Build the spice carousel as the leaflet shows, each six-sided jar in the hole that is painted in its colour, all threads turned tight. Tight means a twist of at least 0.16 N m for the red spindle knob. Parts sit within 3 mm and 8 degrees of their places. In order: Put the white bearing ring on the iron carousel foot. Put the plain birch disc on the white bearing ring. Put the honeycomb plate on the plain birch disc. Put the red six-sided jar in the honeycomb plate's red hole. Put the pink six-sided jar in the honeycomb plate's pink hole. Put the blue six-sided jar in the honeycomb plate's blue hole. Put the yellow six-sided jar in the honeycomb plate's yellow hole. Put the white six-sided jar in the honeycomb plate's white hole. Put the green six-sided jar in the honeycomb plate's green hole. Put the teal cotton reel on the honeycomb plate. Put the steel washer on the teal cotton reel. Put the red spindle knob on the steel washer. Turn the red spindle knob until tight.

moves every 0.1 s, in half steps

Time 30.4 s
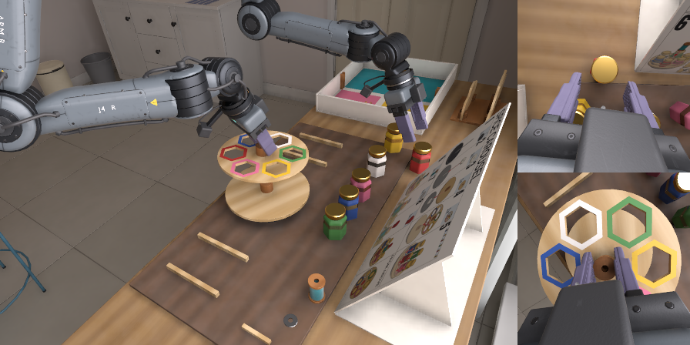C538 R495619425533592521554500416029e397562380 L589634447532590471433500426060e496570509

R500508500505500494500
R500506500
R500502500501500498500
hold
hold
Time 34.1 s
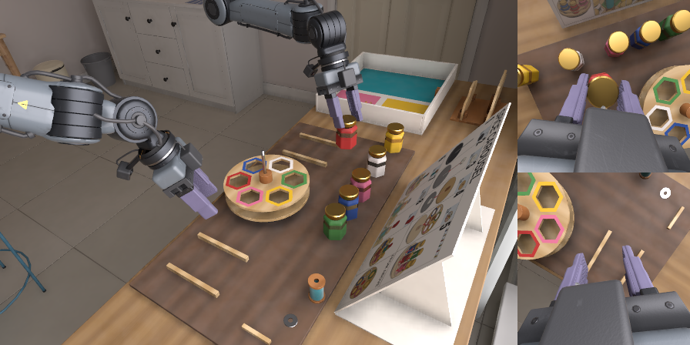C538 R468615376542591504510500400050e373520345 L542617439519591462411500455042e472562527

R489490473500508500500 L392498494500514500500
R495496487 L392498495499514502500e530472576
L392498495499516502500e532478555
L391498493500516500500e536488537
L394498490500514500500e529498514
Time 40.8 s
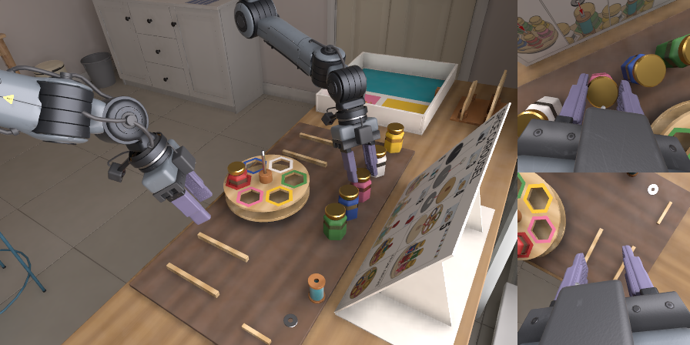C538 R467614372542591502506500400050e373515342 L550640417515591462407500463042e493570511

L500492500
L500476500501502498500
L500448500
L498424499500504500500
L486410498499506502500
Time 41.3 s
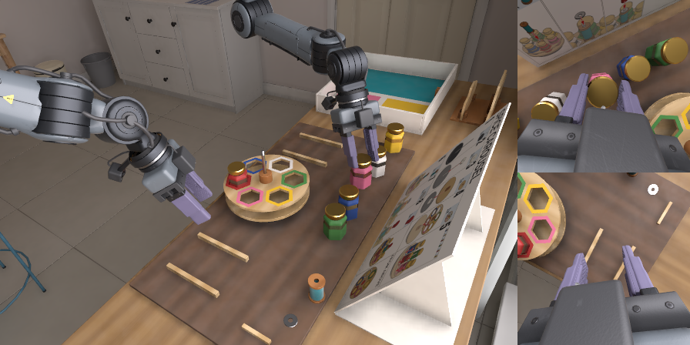C538 R467614372542591502506500400050e373515342 L549627417514591462406500466042e491570511

L471410495500506500500
L443428491500508500500
L420450487500508500500
L406474484500506500500
L399494484500506500500
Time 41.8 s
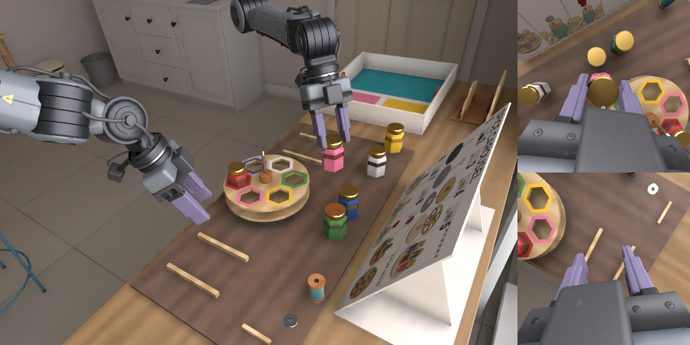C538 R467614372542591502506500400050e373515342 L529613414512591461404501472042e490569518

L398504483499508502500
L395504484
L395504484499506502500
L397506484500508500500
L395504484
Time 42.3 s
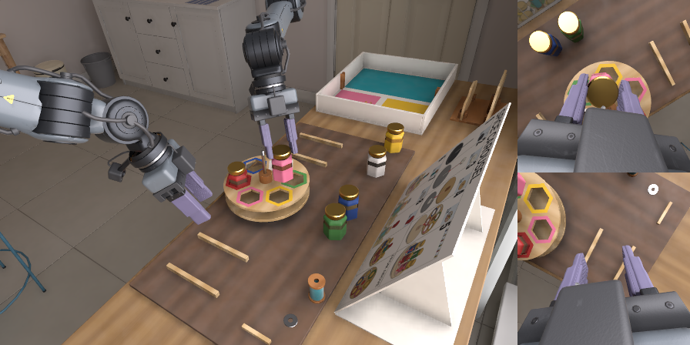C538 R467614372542591502506500400050e373515342 L501615409510591460403500477042e513567521

L399508485499506502500
L412522490499508502500
L429534491500506500500
L462534496500504500500
L487526499
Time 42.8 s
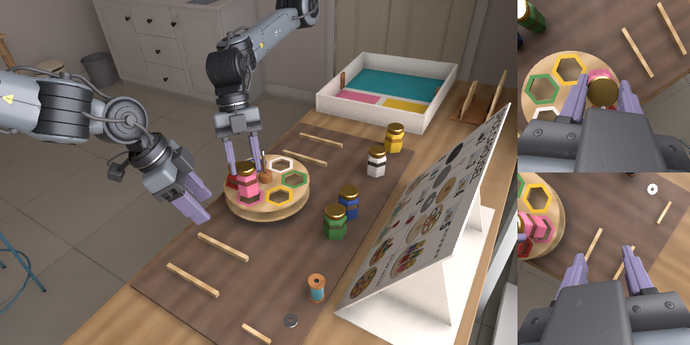C538 R467614372542591502506500400050e373515342 L483622407508591459402500481042e521567508

L496516503501502503500
hold
hold
hold
hold
hold
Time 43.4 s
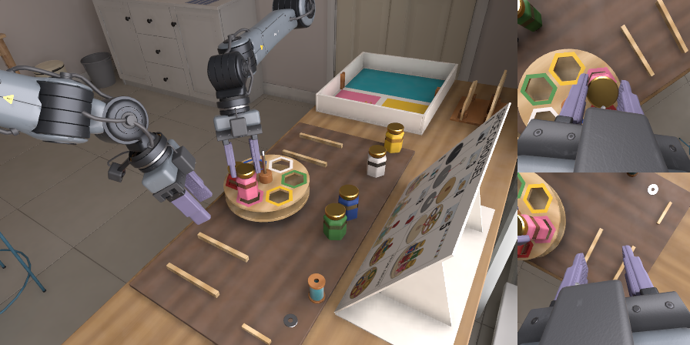C538 R467614372542591502506500400050e373515342 L483623407507591460402499482042e519568509

L503506499
L503516499501502498500
L500524500
L500528500
L500528500
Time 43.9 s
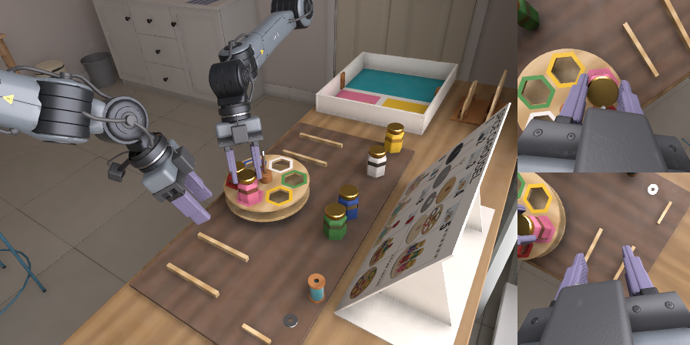C538 R467614372542591502506500400050e373515342 L484628407507591460401500483042e518568510

L499524502
L500516500
L500510500500500500514
L500504500
L500502500
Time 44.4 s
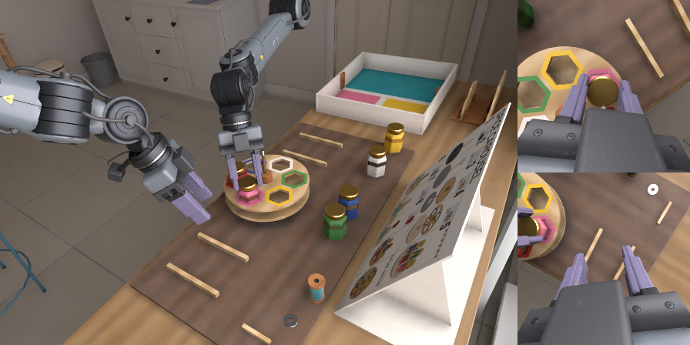C538 R467614372542591502506500400050e373515342 L483632407507591460402500483042e516569510

hold
hold
hold
hold
hold
L499490506500498500500
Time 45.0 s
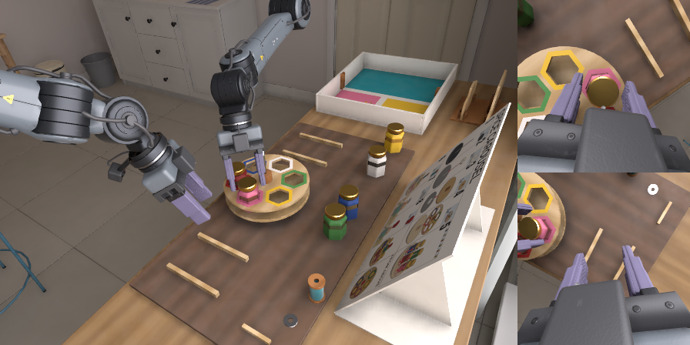C538 R467614372542591502506500400050e373515342 L483632407507591460402500482056e516569510

L503478512500494500504
L520464518500484500500
L541458521500476500500
L569478513498474499500
L594504502498474499500
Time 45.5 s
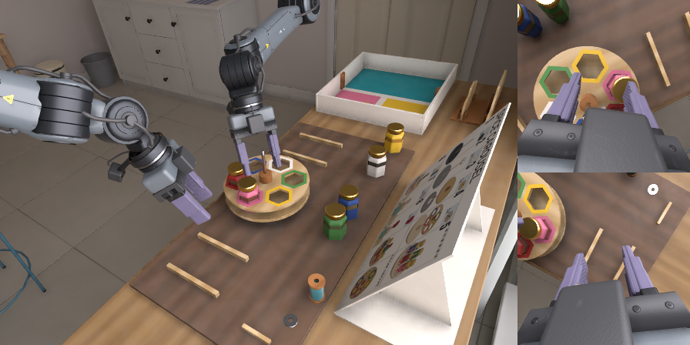C538 R467614372542591502506500400050e373515342 L495625411514591461406500465060e523566512

L604516496500474500500
L605518494500476500500
L605520494500476500500
L603520493501476498500
L596516492499478497500
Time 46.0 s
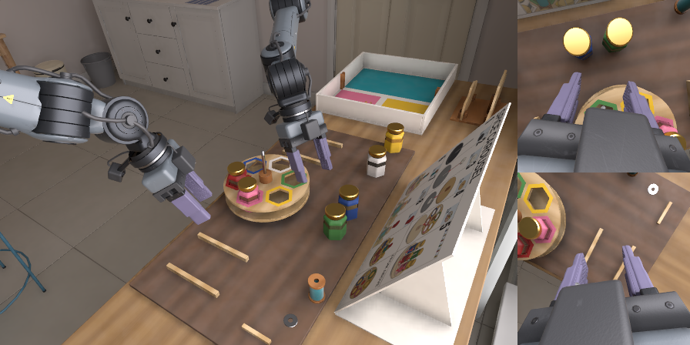C538 R467614372542591502506500400050e373515342 L524630409523591466417500444060e516567517

L584514495498480499500
L561510498500486500500
L537506497500492500500
L516502499
hold
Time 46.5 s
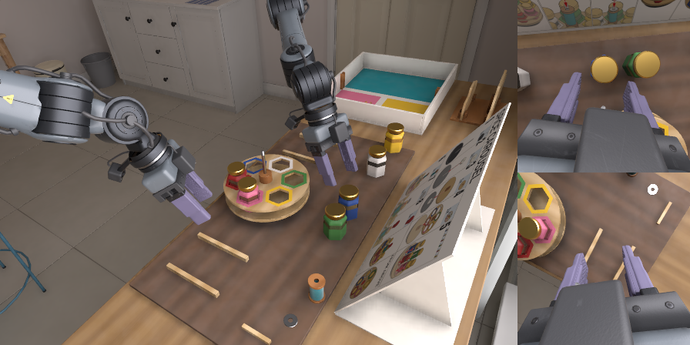C538 R467614372542591502506500400050e373515342 L536632409526591468423500437060e514568515

hold
L500500500
L501502498500498500496
L505506494
L510512487
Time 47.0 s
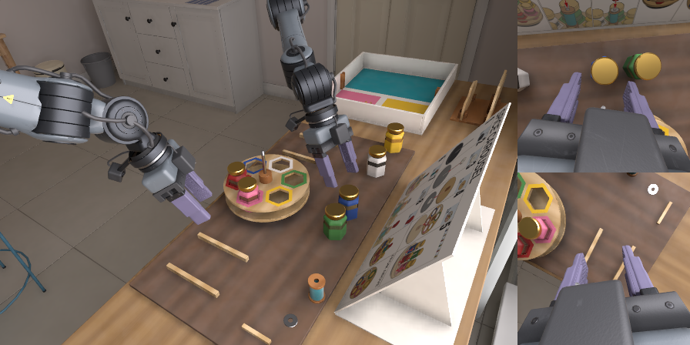C538 R467614372542591502506500400050e373515342 L536633408527591468423500436060e514568515

L517520477
L522528473
L517528479
L509522491
R499500502 L504514497
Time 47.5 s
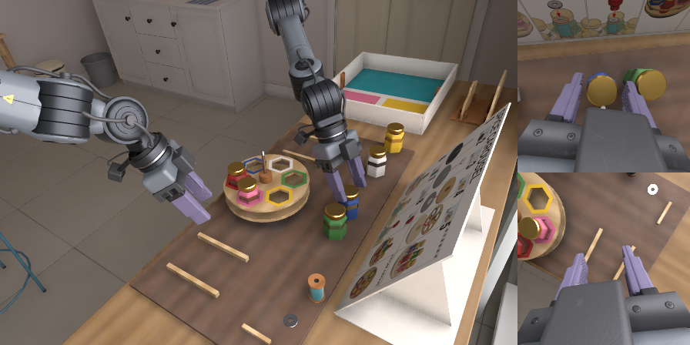C538 R467614372542591502506500400050e373515342 L540640403527591468423500436056e513569508

L503510499500500500473
L500506500
hold
L499502502
hold
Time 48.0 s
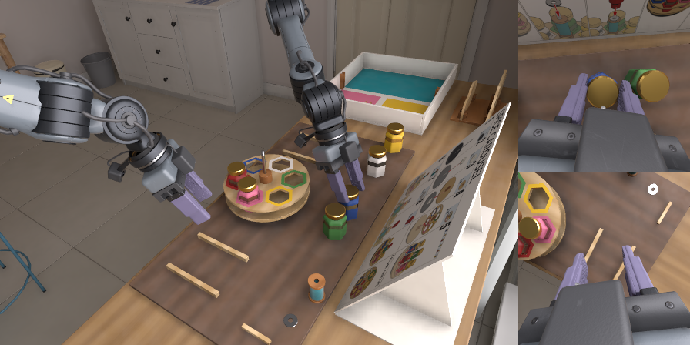C538 R467614372542591502506500400050e373515342 L540641403527591468423500436042e513569508

hold
hold
hold
L500488500501504498500
L497472501501510498500
L495446506500518500500
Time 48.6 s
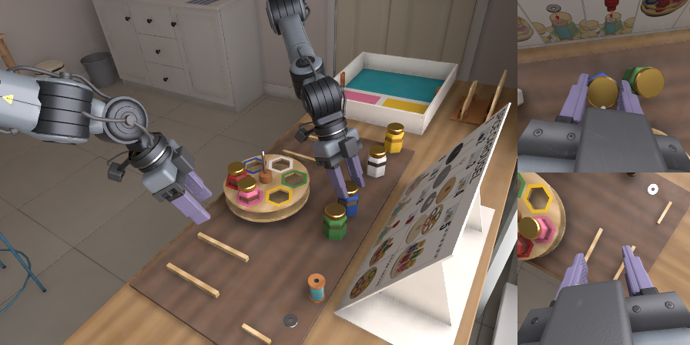C538 R467614372542591502506500400050e373515342 L540636403525591467420501440042e514569509

L486430520499524502500
L468436545500530500500
L452454568500532500500e475486581
L442470581500532500500
L437480583500530500500
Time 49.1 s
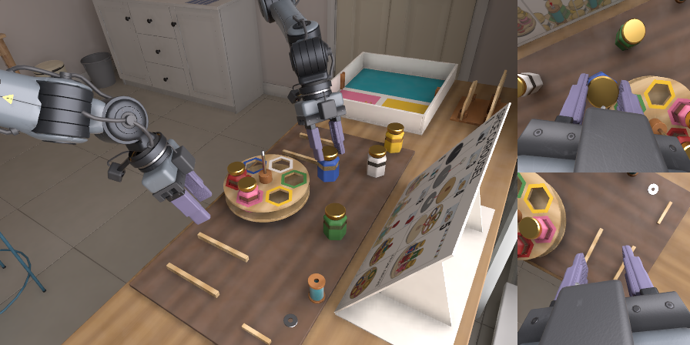C538 R467614372542591503506500400050e373515342 L529623419515591461406500465042e508566527

L427484576499530502500
L417486565499532502500
L408486550500532500500
L400484535500530500500
L394484523500530500500
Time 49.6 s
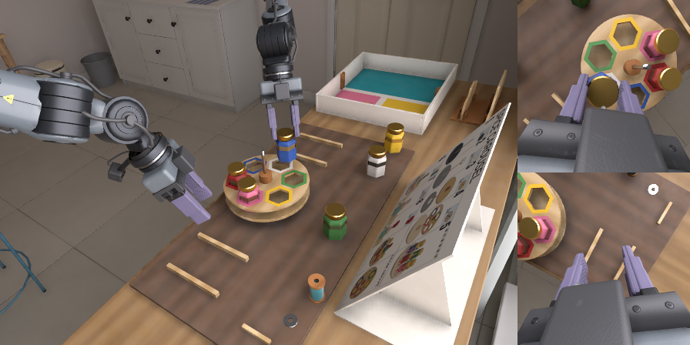C538 R467614372542591503506500400050e373515342 L504618434502591458400500494042e508557546

L395488517502530501500
L411504511500530500500
L428520508500526500500
L458528505500520500500
L484526501499512502500
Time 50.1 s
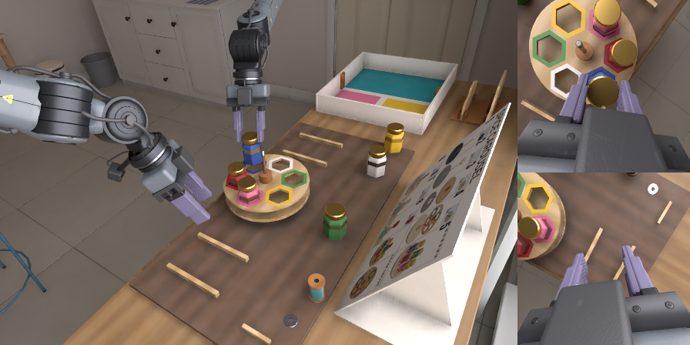C538 R467614372542591502506500400050e373515342 L485622436493591459402500518042e511557545

L499516502
L501506503502502501500
hold
hold
L503506499
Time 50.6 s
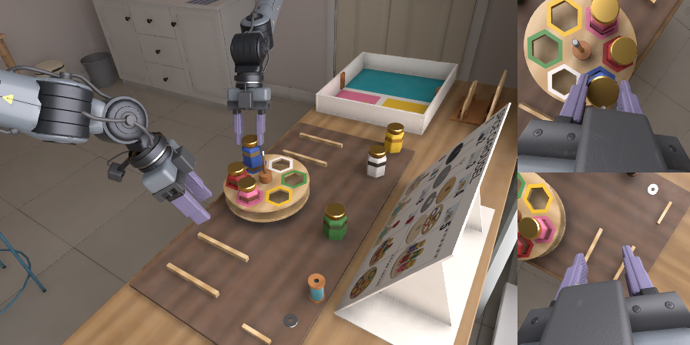C538 R467614372542591502506500400050e373515342 L485624436491591460402499519042e510557545

L503516499
L501524498498500499500
L500530500
L500528500
L500522500
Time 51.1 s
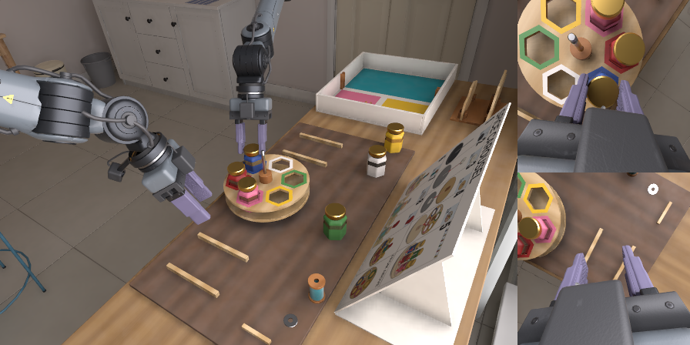C538 R467614372542591502506500400050e373515342 L485631436492591459402500519042e510558544

L500516500
L500510500500500500514
L500506500
hold
L500500500
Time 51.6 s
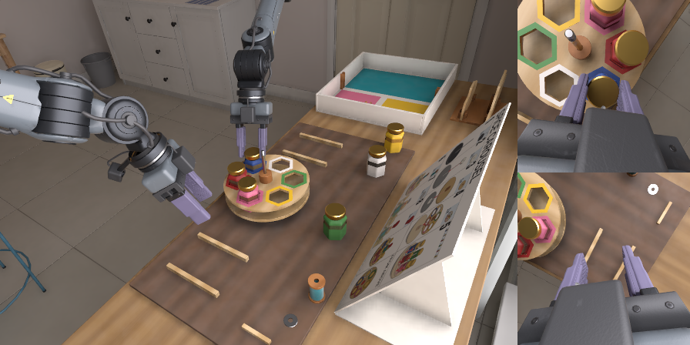C538 R467614372542591502506500400050e373515342 L485633436492591459402500519048e510558544

hold
hold
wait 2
L501494507500496500500
L505486513500492500504
L514478522500484500500
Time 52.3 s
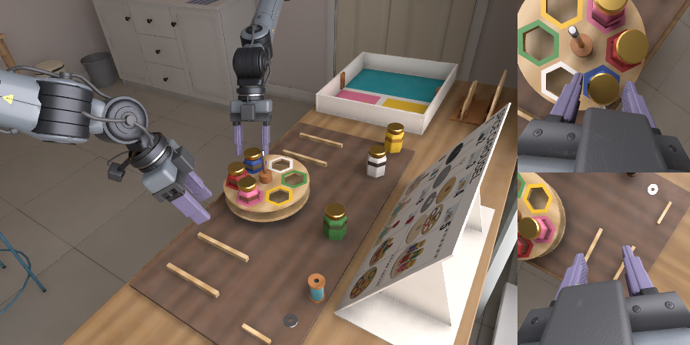C538 R467614372542591502506500400050e373515342 L485631437493591459401500516056e510557545

L527474528500476500500
L547480527502470501500
L568492525503466499500
L578500521501464498500e515482520
L578504521500464500500
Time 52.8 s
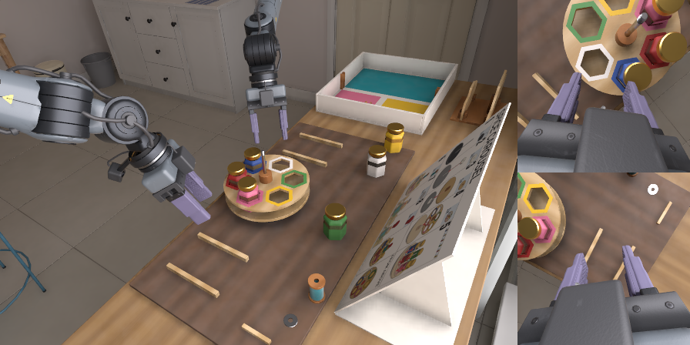C538 R467614372542591502506500400050e373515342 L500627445505591459401500488060e512552552

L581506520500464500500
L580506522500466500500
L580506522500466500500
L580504522501466498500
L578504521501466498500
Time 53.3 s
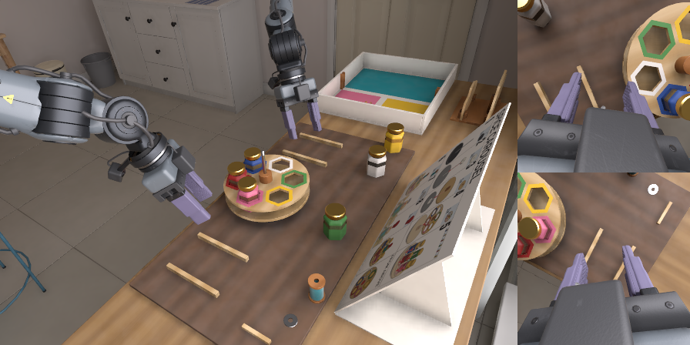C538 R467614372542591502506500400050e373515342 L522629451518591463410500456060e514549556

L580506522500464500500
L581506525500464500500
L579504524500464500500
L578504521500466500500
L580504522500466500500
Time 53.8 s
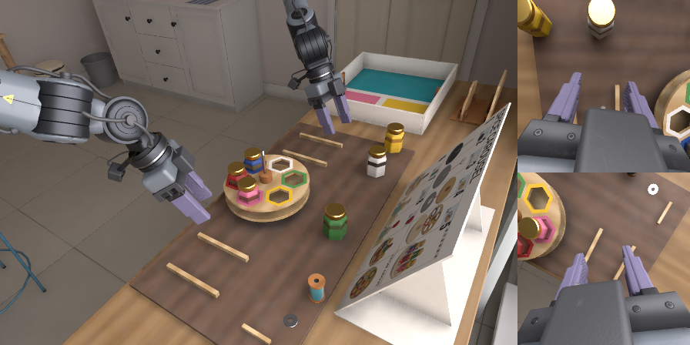C538 R467614372542591502506500400050e373515342 L544630457529591471430500428060e513548556

L580504522500466500500
L577504523502466501500
L577504523502464501500e498518481
L577504523500464500500e499518478
L571504523501468498500e494520475
